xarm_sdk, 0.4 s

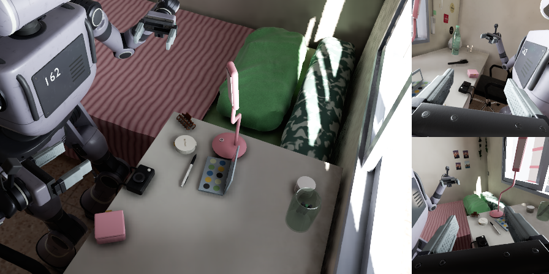R 352 -252 324, 27 96 -8, 96 -27 10, 85. L 287 260 302, 20 -98 -7, -98 -20 4, 94. Camera 807 -664 1027, -22 63 -74, 92 38 5
right.set_servo_cartesian([351.8, -252.5, 324.1, 129.1, -82.5, 125.2])
right.set_gripper_position(772)
left.set_servo_cartesian([286.6, 259.8, 301.5, 149.7, -85.3, -48.1])
left.set_gripper_position(850)

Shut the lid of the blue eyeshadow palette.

right.set_servo_cartesian([387.4, -198.3, 284.3, 194.9, -79.7, 48.8])
right.set_gripper_position(330)
left.set_servo_cartesian([286.8, 259.8, 301.6, 149.6, -85.4, -47.9])
